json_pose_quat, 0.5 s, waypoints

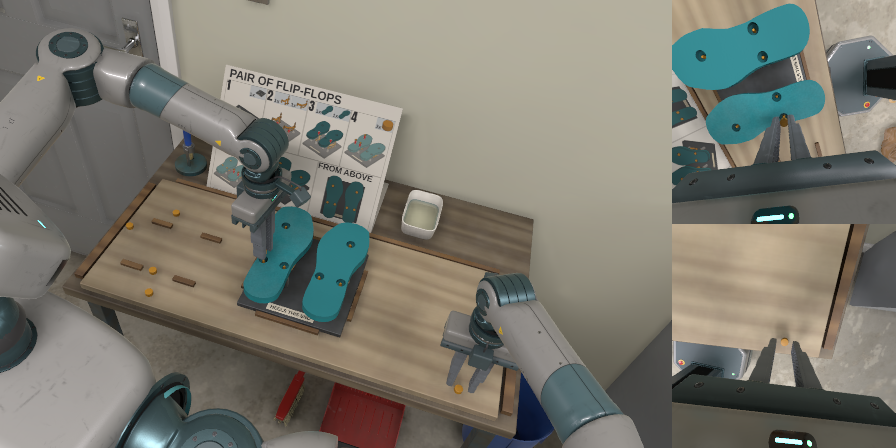R 486 -470 56, 0 0 -100, 12 -99 0, 29. L 529 -27 130, 0 0 -100, -100 3 0, 15. Base. Camera -87 -398 978, 64 24 -73, 43 -90 9
{"right": {"position": [0.486, -0.470, 0.056], "rotation": [0.001, -0.998, -0.062, 0.000], "gripper": 0.029}, "left": {"position": [0.529, -0.027, 0.130], "rotation": [0.001, -0.698, 0.716, 0.000], "gripper": 0.015}, "base": [0.000, 0.000, 0.000]}

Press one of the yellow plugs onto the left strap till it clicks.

{"right": {"position": [0.486, -0.470, 0.036]}, "left": {"position": [0.528, -0.028, 0.108], "rotation": [0.000, -0.698, 0.716, -0.001], "gripper": 0.000}}
